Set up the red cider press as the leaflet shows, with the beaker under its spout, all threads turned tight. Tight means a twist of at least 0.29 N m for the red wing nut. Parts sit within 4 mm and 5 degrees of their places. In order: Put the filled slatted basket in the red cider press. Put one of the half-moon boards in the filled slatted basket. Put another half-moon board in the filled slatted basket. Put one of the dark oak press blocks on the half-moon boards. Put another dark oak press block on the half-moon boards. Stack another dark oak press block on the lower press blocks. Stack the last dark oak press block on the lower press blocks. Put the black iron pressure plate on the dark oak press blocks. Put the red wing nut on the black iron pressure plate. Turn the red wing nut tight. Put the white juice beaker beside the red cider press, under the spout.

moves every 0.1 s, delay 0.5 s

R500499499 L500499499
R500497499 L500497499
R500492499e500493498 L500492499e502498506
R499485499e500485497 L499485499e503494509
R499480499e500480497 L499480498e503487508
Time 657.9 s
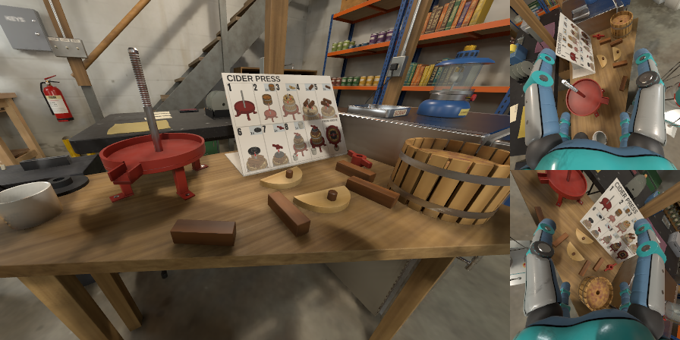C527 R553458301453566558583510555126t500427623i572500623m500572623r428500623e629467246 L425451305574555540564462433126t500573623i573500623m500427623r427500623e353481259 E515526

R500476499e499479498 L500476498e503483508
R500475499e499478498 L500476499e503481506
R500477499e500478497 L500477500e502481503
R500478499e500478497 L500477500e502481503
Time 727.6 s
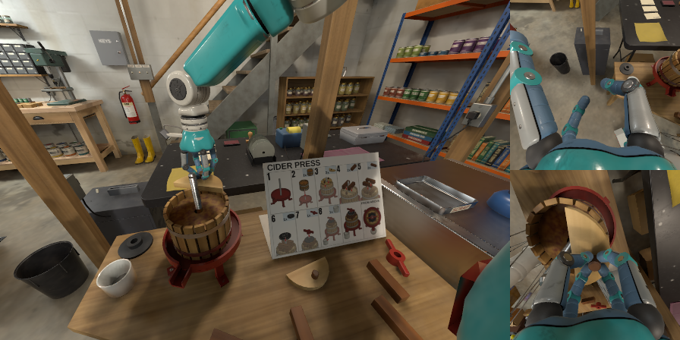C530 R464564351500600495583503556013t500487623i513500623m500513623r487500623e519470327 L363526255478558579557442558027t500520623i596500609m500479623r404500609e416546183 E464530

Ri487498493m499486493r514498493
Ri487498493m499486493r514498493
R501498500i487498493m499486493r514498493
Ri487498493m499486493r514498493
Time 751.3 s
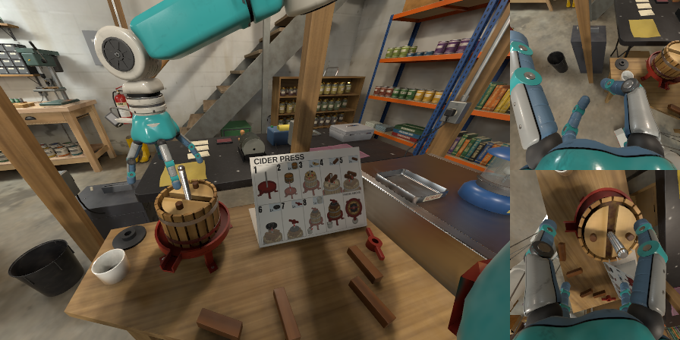C530 R450549334500600505582497558126t500427623i573500623m500573623r427500623e518471327 L363526255478558579557442558027t500520623i596500609m500479623r404500609e416546183 E464530

Re503525497
R501499499e501528494
Re500525493
R501500499500500499500e499524491
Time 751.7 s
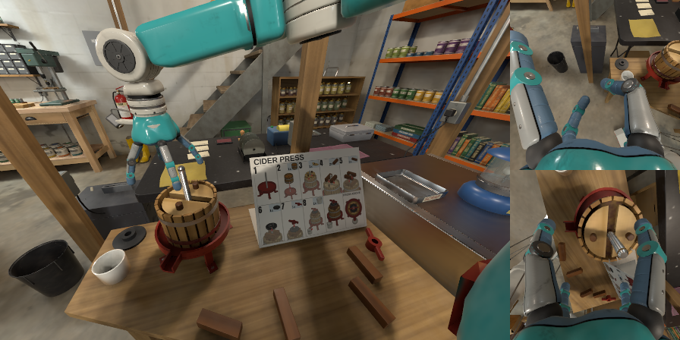C530 R450549334500600505582497558126t500428623i573500623m500573623r427500623e521482327 L363526255478558579557442558027t500520623i596500609m500479623r404500609e416546183 E464530

Re497525489
R501499499e497525487
Re496521487
hold
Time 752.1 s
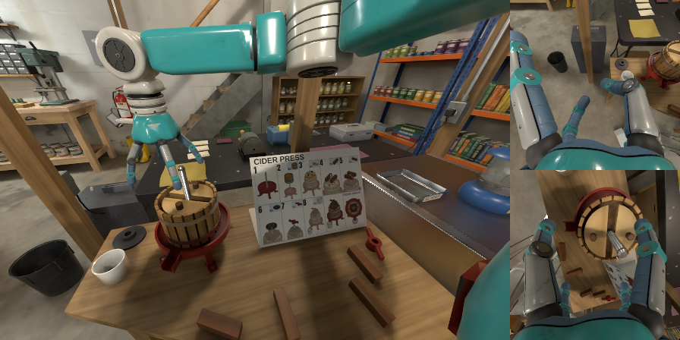C530 R450550334500600504582497558126t500428623i573500623m500573623r427500623e522494325 L363526254478557579557442558027t500520623i596500609m500479623r404500609e416546183 E464530

hold
hold
R507497496500499504500
R515496491500498507500
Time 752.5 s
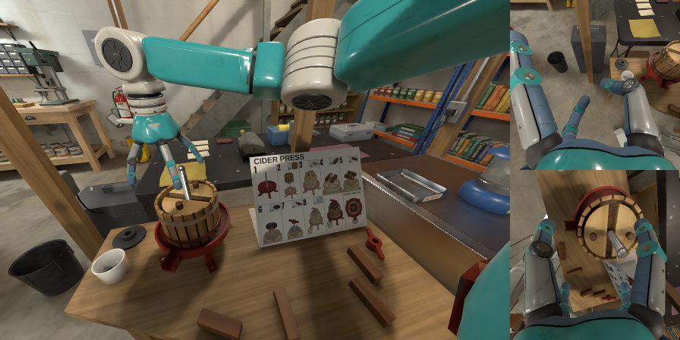C530 R450549334501600504582497558126t500428623i573500623m500573623r427500623e521504320 L363526255478557579557442558027t500520623i596500609m500479623r404500609e416546183 E464530

R523494486499496511500
R529492481499494514500
R534492479499494515500
R536494477498493516500
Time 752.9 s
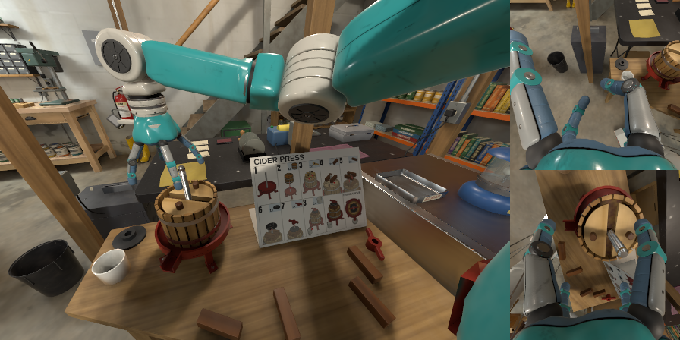C530 R451549334500600505581497558126t500428623i573500623m500573623r427500623e523506320 L363526255478558579557442558027t500520623i596500609m500479623r404500609e416546183 E464530

R536498476498493517500
R536504476499493517500
R536514477499493516500
R536523477499493515500
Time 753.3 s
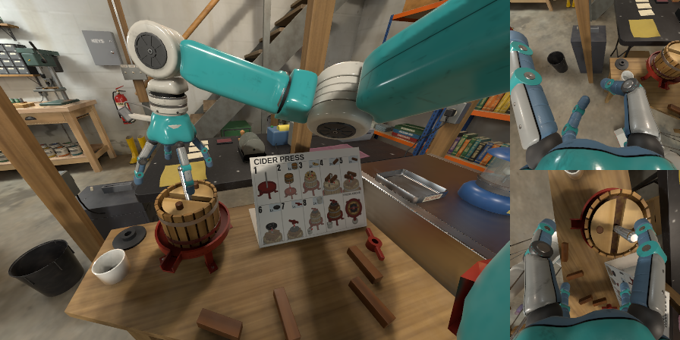C530 R461547327482598503576512563126t500428623i573500623m500573623r427500623e543516323 L363526255478558579557442558027t500520623i596500609m500479623r404500609e416546183 E464530

R534531477499493514500
R531537479499494513500
R529540481499495512500
R528542482499495511500
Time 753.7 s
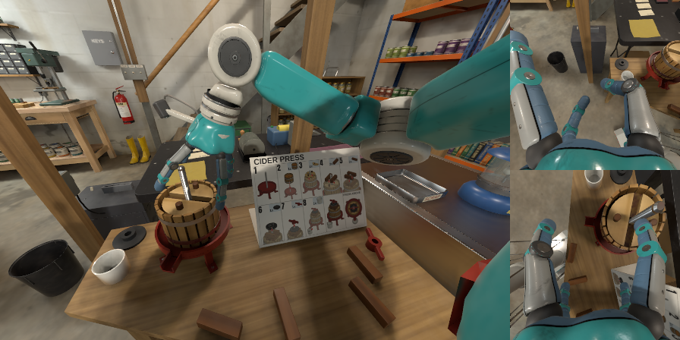C530 R478549315455589497562534571126t500428623i573500623m500573623r427500623e570527317 L363526255478558579557442558027t500520623i596500609m500479623r404500609e416546183 E464530

R527542482499496511500
R526542482499496511500
R525540483499495511500
R523536484500495510500
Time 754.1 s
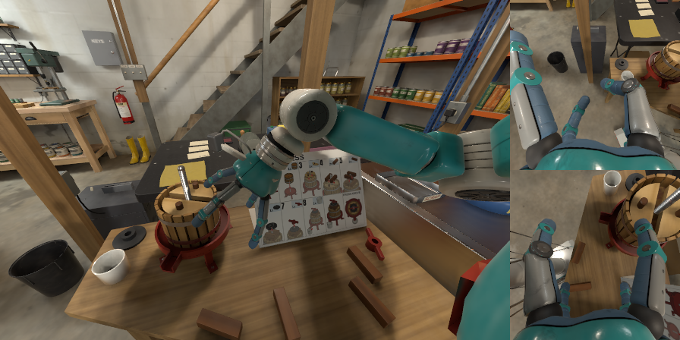C530 R490562307440579492548545575126t500428623i573500623m500573623r427500623e595533300 L363526255478557579557442558027t500520623i596500609m500479623r404500609e416546183 E464530

R519530487500497508500
R515524490500498506500
R511517493500498504500
R507511496500498503500
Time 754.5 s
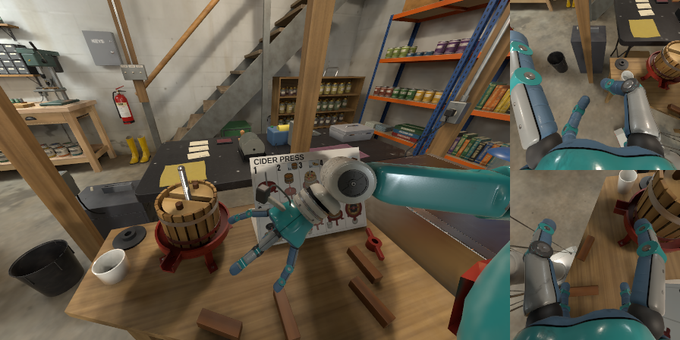C530 R501581299428568485535554577126t500428623i573500623m500573623r427500623e610532287 L363526255478557579557442558027t500520623i596500609m500479623r404500609e416546183 E464530

R503504498
R501500499
hold
hold
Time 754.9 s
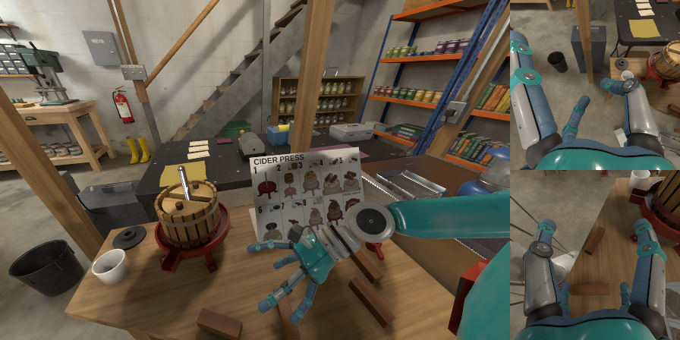C530 R509594293421559482525557578126t500428623i573500623m500573623r427500623e613530284 L363526255478557579557442558027t500520623i596500609m500479623r404500609e416546183 E464530

hold
hold
hold
Rm500512493r488500493
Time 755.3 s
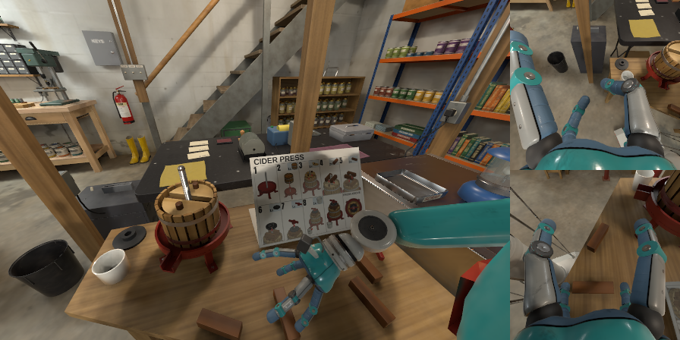C530 R510596292420557481523558578126t500428623i573500623m500573623r427500623e613530283 L363526255478557579557442558027t500520623i596500609m500479623r404500609e416546183 E464530

Rm500513493r486500493
Rm500513492r486500492
Rm500511493r490500493
Rr494500495
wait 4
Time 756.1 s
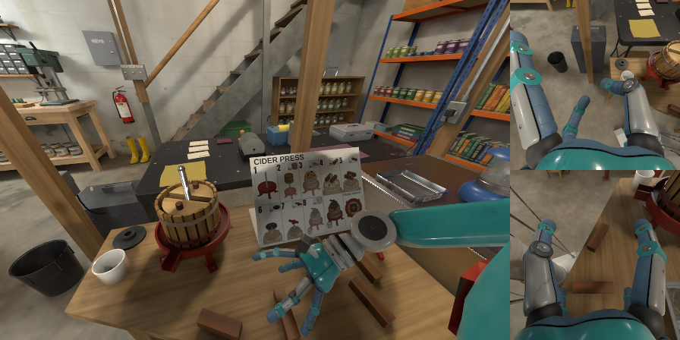C530 R510596292420557481523558578126t500428623i573500623m500587615r412500615e613530283 L363526255478557579557442558027t500520623i596500609m500479623r404500609e416546183 E464530

R498506498
R496514496500501500500
R496520496
R497523496
R499522498
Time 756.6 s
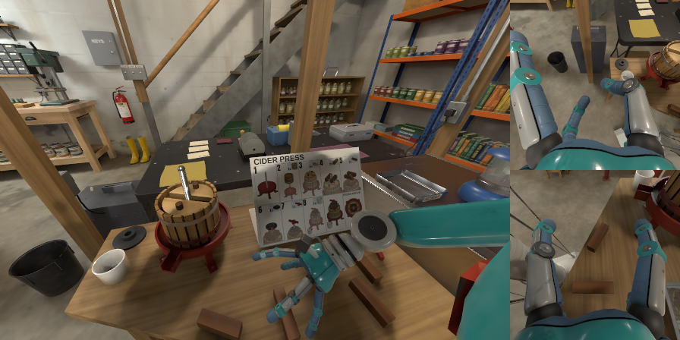C530 R510596292420557481523558578126t500428623i573500623m500591612r409500612e613530283 L363526255478557579557442558027t500520623i596500609m500479623r404500609e416546183 E464530

R500518500
R500513500
R500509500
hold
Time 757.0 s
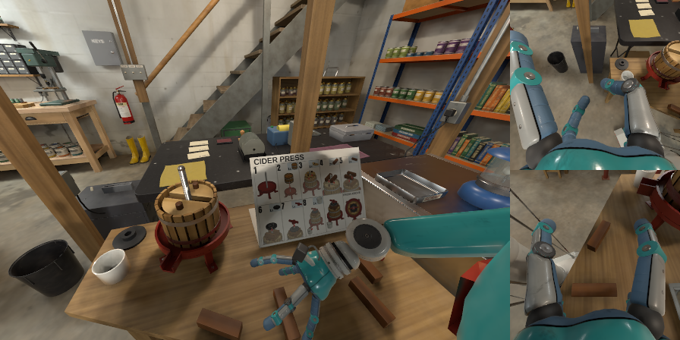C530 R509604291420557481524558578126t500428623i573500623m500591612r409500612e609535280 L363526255478557579557442558027t500520623i596500609m500479623r404500609e416546183 E464530

hold
hold
R500499499m500489507r510500507
Rm500487508r513500508
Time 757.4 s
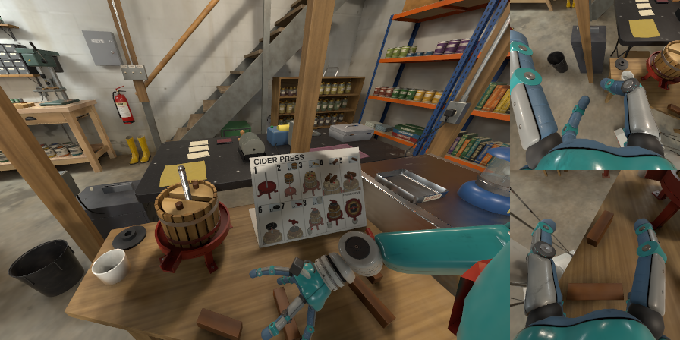C530 R509610291420557481523558578126t500428623i573500623m500591612r409500612e605539277 L363526255478557579557442558027t500520623i596500609m500479623r404500609e416546183 E464530

Rm500487508r513500508
Rm500490505r512500506
Rm500488505r514500506
Rm500486506r514500506
Rm500486506r514500506
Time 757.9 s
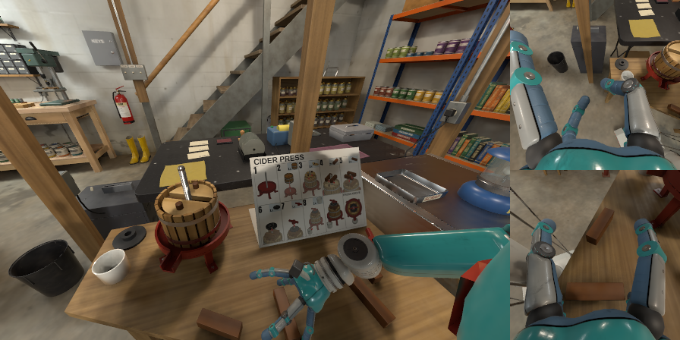C530 R508611291420557481524558578126t500428623i573500623m500587615r412500615e605539277 L363526255478557579557442558027t500520623i596500609m500479623r404500609e416546183 E464530

Rm500486506r514500506
hold
hold
R501490500
R501481500
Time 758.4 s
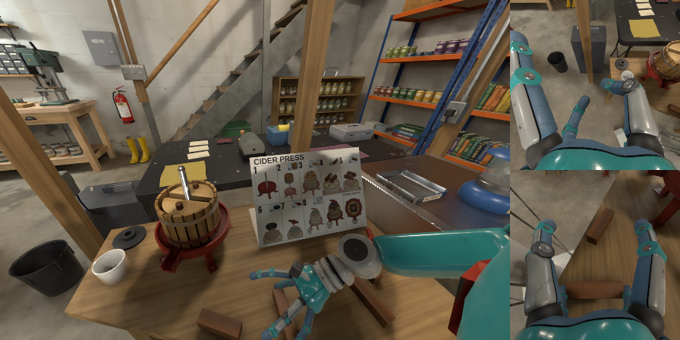C530 R509611291420557481524558578126t500428623i573500623m500579620r421500620e605539277 L363526255478557579557442558027t500520623i596500609m500479623r404500609e416546183 E464530

R500476500e512488512
R500475499e511487512
R500480500e508490508
R500486500e505494504
R500492500e503497502
Re501499500
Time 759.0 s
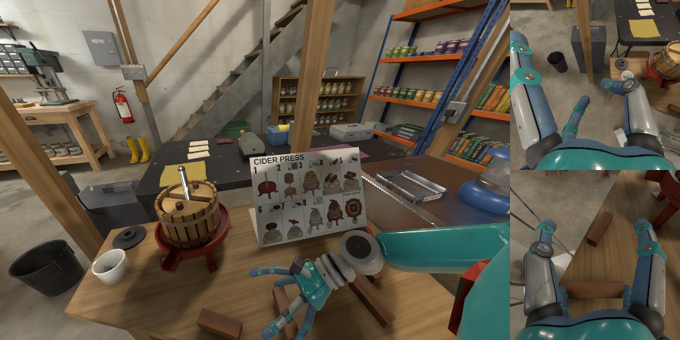C530 R509606291420557481524558578126t500428623i573500623m500579620r422500620e609535280 L363526255478557579557442558027t500520623i596500609m500479623r404500609e416547183 E464530

R500499499501500501500
hold
R500499500500500500500
hold
